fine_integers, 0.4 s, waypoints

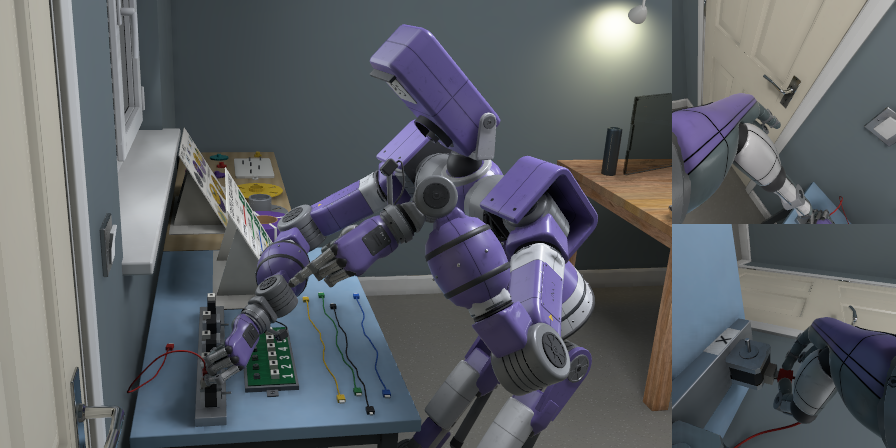R 631 -71 83, 83 -23 -50, 28 96 1, 4, tips 16 34 106, 19 60 108, 6 45 62, -10 43 56. L 520 173 385, 45 -69 -57, -79 -61 12, 72, tips 15 12 123, 15 -105 124, 6 -44 74, -10 -40 66. Base. Camera 1030 1188 843, -45 -83 -32, -88 47 3
63133,-7123,8350,3012,20798,-1560,378,1556,3355,10602,1909,5989,10831,622,4476,6245,-1015,4283,5575,51961,17269,38481,21985,-9951,10586,7182,1510,1229,12299,1549,-10550,12380,593,-4356,7414,-980,-4031,6624,0,0,0

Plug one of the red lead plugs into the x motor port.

63217,-7175,8346,2993,20831,-1594,761,1572,3031,10678,1852,6187,10841,622,4460,6273,-1011,4212,5636,52027,17266,38480,21986,-9950,10583,7169,1500,1195,12309,1569,-10563,12422,593,-4355,7403,-968,-4042,6652,-14,5,-1
